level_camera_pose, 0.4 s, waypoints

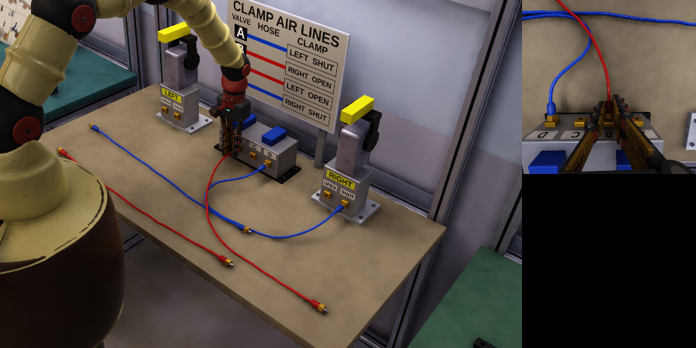R -37 974 1400, -2 100 -1, -80 -1 60, 15. Base. Camera 1901, 3 60 80, 100 -5 0
R491744600498600499420499560015 B500500500

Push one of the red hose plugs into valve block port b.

R493743602499600500420500560000
